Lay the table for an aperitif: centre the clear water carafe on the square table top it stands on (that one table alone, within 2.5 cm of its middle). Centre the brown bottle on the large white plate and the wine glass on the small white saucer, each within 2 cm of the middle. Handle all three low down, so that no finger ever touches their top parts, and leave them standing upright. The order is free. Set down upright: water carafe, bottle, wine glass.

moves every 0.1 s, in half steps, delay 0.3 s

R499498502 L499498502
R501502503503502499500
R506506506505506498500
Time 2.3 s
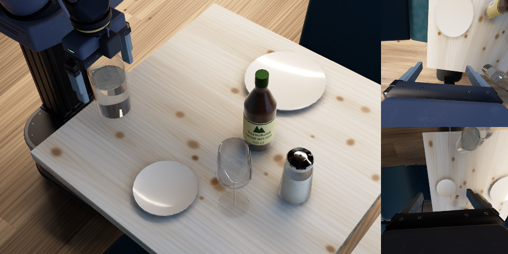C551 R447686431500600500561500579110e393605483 L514687524500600500439500421110e478604589

R512514508511514498500
R518520510516520497500
R524526510518524496500
R530530512521526495500
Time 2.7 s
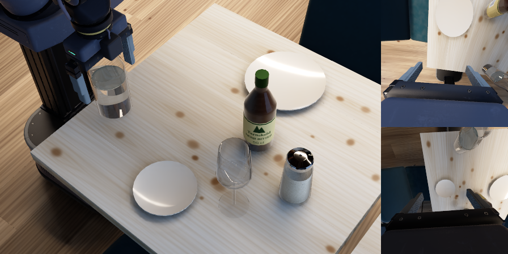C551 R448687432501600503563497578110e393605483 L514687524500600500439500421110e478604589

R531532515523528495500
R529532514525530494500
R530530512525530494500
R531530513523530493500
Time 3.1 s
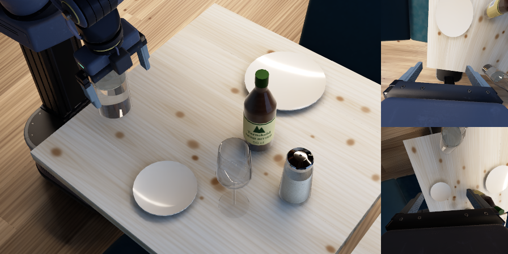C551 R454693434505598517576485563110e398609478 L514687524500600500439500421110e478604589

R531530513523528493500
R531530513523528493500
R532530511523530495500
R532530511523530495500
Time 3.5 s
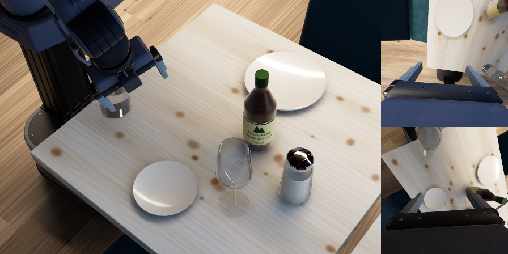C551 R461700436515593533587472541110e403615473 L514687524500600500439500421110e478604589

R532528511523528493500
R532530511523528493500
R534528512523530493500
R532528511523530493500
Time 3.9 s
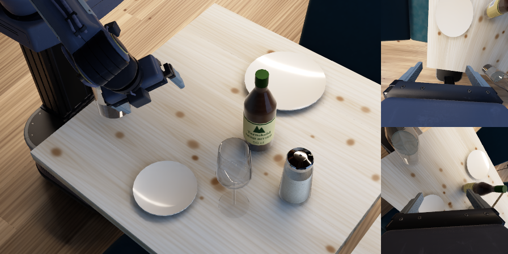C551 R468707438527586544592463516110e406622467 L514687524500600500439500421110e478604589

R532530511525530494500
R533530509525528496500
R533528507523528495500
R533528507523530493500
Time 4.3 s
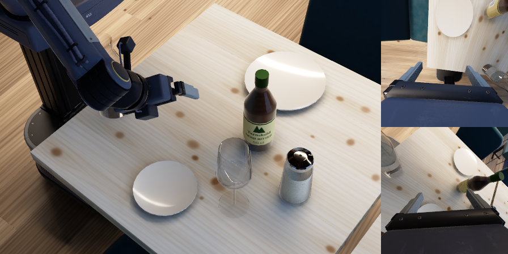C551 R475714440541576551590459488110e407628462 L514687524500600500439500421110e478604589

R531528509523530493500
R533528509523530493500
R533528507523530493500
R533528507523530493500
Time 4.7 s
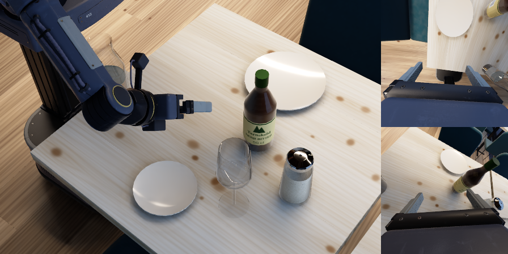C551 R482720442555564554584460462110e408635458 L514687524500600500439500421110e478604589

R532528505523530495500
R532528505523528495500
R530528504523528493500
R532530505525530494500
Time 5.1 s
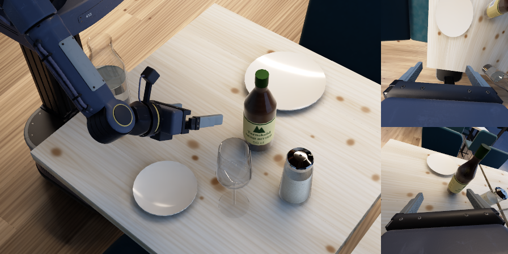C551 R490727443569552550571466438110e408642454 L514687524500600500439500421110e478604589

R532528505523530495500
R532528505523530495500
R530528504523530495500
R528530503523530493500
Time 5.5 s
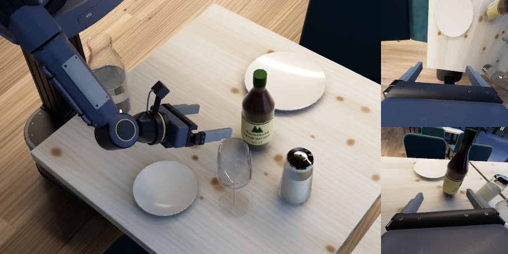C551 R497733443581541543554477419110e408650450 L514687524500600500439500421110e478604589

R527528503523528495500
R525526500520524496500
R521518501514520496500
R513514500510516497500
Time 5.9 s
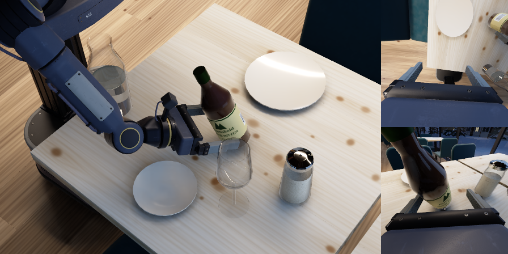C551 R504740444590531530535490407110e407658447 L514687524500600500439500421110e478604589

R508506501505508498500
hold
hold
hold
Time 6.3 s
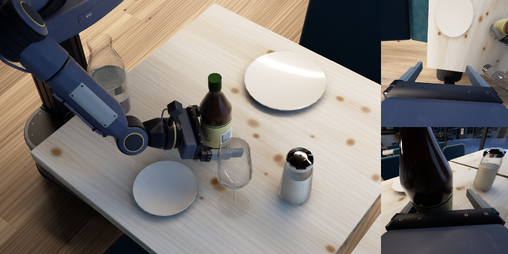C551 R508744444594526521522500402110e406666446 L514687524500600500439500421110e478604589

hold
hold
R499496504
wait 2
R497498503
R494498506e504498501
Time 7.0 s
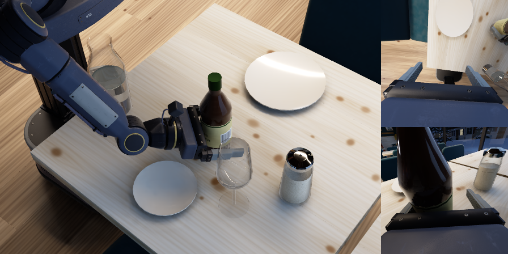C551 R508744444594526521522500402110e406666446 L514687524500600500439500421110e478604589

R490498511e502496501
R487496514
R485496518
R487496514
R490498511
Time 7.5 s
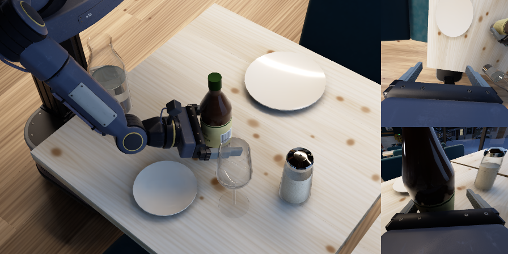C551 R507744445594526521522500402110e406665446 L514687524500600500439500421110e478604589

R493498508500500500500
hold
R499498502
R499498502500500500460
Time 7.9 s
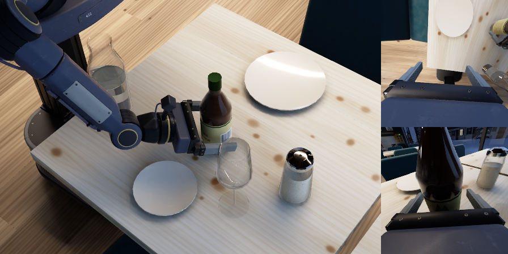C551 R504743448594526521522500402110e404664445 L514687524500600500439500421110e478604589

R499498502500500500460
R499498502500500500460
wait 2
R499498502500500500460
R499498502500500500460
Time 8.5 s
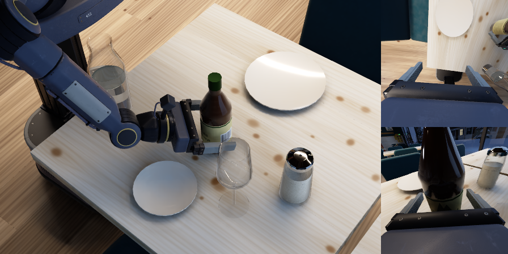C551 R504743448594526521522500402110e404664445 L514687524500600500439500421110e478604589

R499500502500500500460
R499500504500500500490
R499500504500500500490
R499498502500500500490
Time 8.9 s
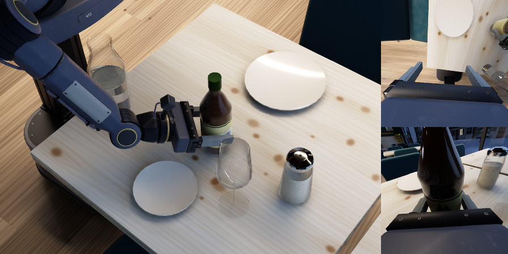C551 R504743448594526521522500402070e404664445 L514687524500600500439500421110e478604589

R499490502
R499480504
R499468502
R501460503 L497498503
R499462502
R499470502
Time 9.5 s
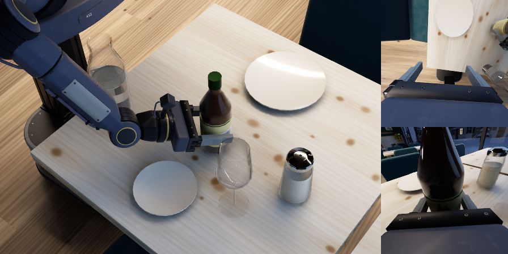C551 R504742448594526521521500402069e404663445 L514687524500600500439500421110e478604589

R499482502
hold
hold
hold
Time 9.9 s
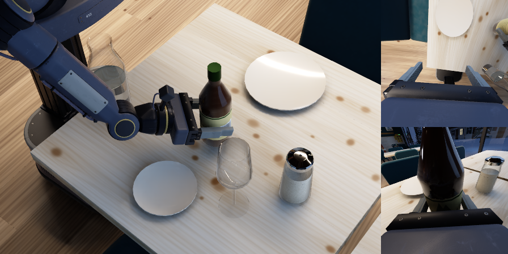C551 R504736448594526521522500402069e402658446 L514687524500600500439500421110e478604589

R507494511498498499500
R516494520500496500500
R527494533500492500500
R534494542500490500500
R544494556498486499500
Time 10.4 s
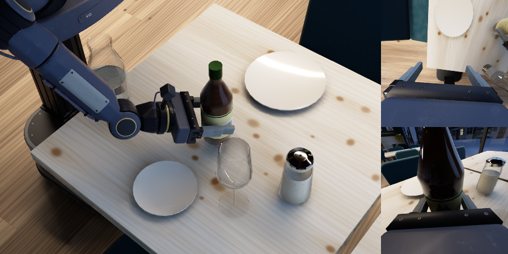C551 R505736450594526522523500403069e403658446 L514687524500600500439500421110e478604589

R551494562500484500500
R555494568501482498500
R557494568501480498500
R557492568500480500500
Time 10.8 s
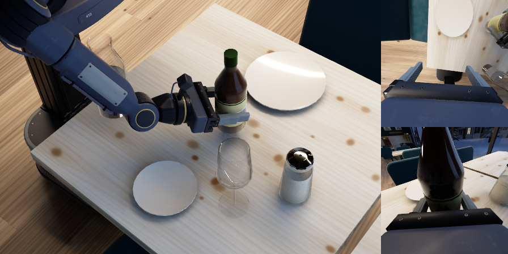C551 R514736459592526530531500405069e409659448 L514687524500600500439500421110e478604589

R555492568500480500500
R554494570500480500500
R555496568498478499500
R554496565498478499500
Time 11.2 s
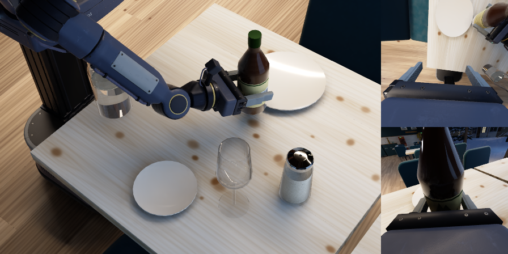C551 R526735473586526543545500411069e421662454 L514687524500600500439500421110e478604589

R551498562501478498500
R543502553501482498500
R532506541500486500500
R522510529500490500500
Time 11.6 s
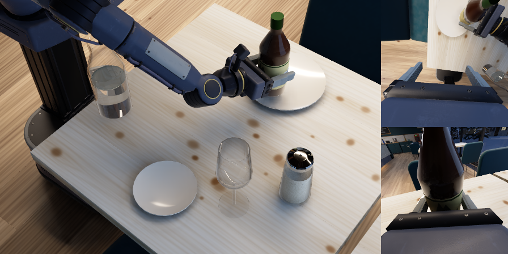C551 R538736488578526557559500419069e434666463 L514687524500600500439500421110e478604590

R512514519500494500500
R502514507
R499510502
R498508499
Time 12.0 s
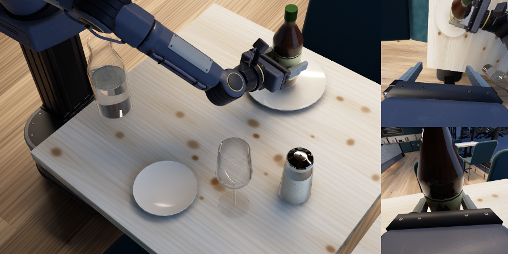C551 R545739496572526565567500426069e443674471 L514687524500600500439500421110e478604590

R498506499
hold
R496500501
hold
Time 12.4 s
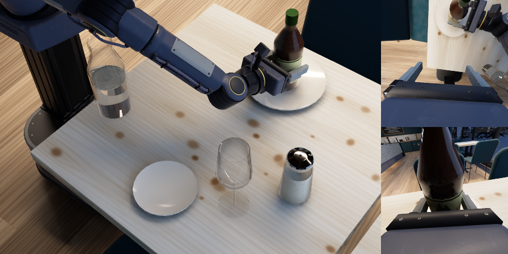C551 R546742496571526565567500426069e444677472 L514687524500600500439500421110e478604590

hold
R497496501
hold
hold
hold
R497498501500500500527
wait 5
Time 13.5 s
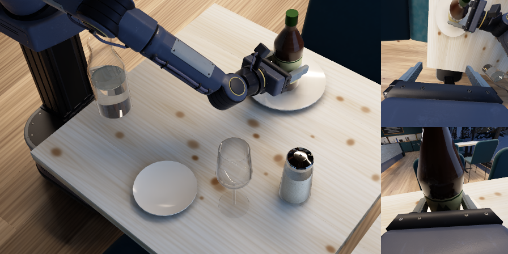C551 R546742496571526565567500426069e444678473 L514687524500600500439500421110e478604589

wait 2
R493498495
R481500487
R469500474
R453496458
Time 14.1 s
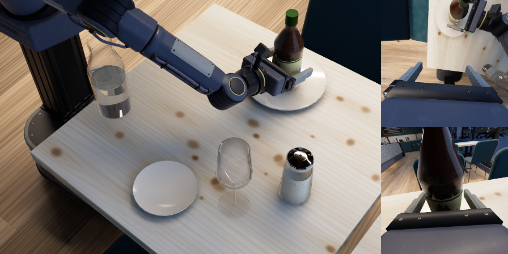C551 R546742496571526565567500426096e444678473 L514687524500600500439500421110e478604589

R441494446500502500460
R431492436500506500460
R431494432500514500460
R427496424500526500500
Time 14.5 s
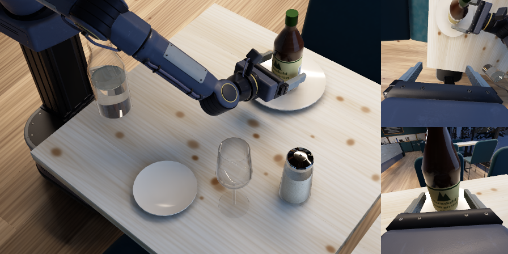C551 R540742491572526565567500426096e440676468 L514687524500600500439500421110e478604589

R426500421500534500470
R424502421500536500500e418476450
R424502421500536500500e421484458
R424502419500536500500e419486464
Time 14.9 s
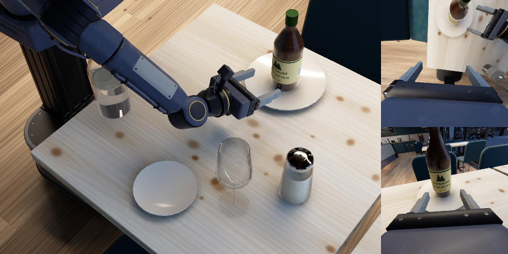C551 R525741476578526556558500419071e427669457 L514687524500600500439500421110e478604589

R424506414500536500500
R430504414498534499500
R435506408500534500500
R447504403500532500500
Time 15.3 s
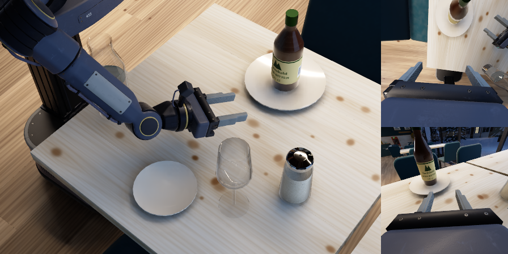C551 R509742458591526533534500406055e409664447 L514687524500600500439500421110e478604589

R456506396500532500500
R470504390498528499500
R483504395500524500500
R498504402500520500500
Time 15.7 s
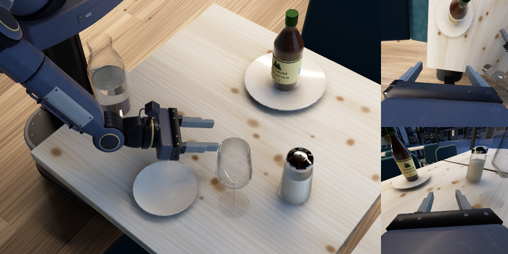C551 R495744439596526509510500400055e394664442 L514687524500600500439500421110e478604589

R507502424500514500500
R511500444500510500500
R507498468
R505496487
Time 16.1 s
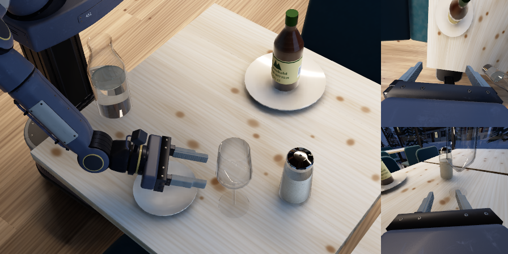C551 R492745416596526492492500400055e391668441 L514687524500600500439500421110e478604589

hold
hold
hold
R508498501
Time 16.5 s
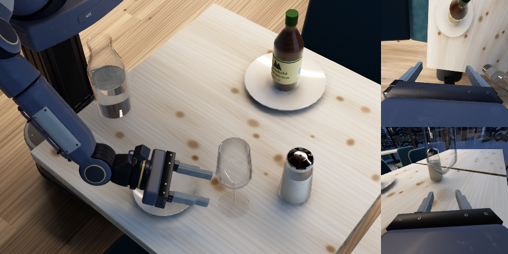C551 R493745407596526488487500401055e394670442 L514687524500600500439500421110e478604589

R522498499
R537498496
R544498494
R548498495
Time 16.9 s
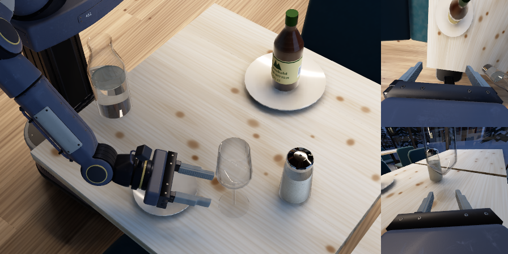C551 R495745407596526488487500401055e394670442 L514687524500600500439500421110e478604589

R547498497
R539496497498502499500
R528496499
R522498499
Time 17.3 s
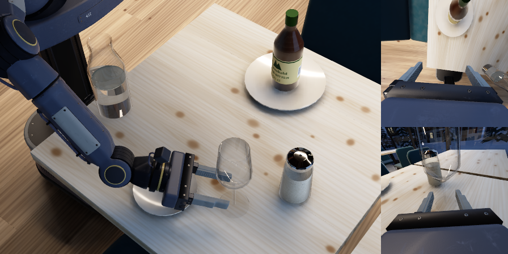C551 R504745406596526488488500401055e401673443 L514687524500600500439500421110e478604589

R517498500
R511498499500500500500
hold
hold
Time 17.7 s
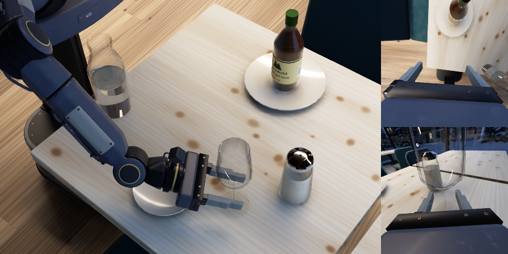C551 R511745405596526487487500401055e406676445 L514687524500600500439500421110e478604589

R499498504500500500460
R499498504500500500460
R497498501500500500460
hold
R499496502500500500460
R499496502500500500471
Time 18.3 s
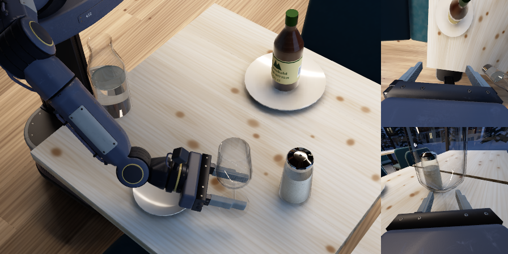C551 R512745405596526487487500401055e408677445 L514687524500600500439500421110e478604589

hold
hold
hold
hold
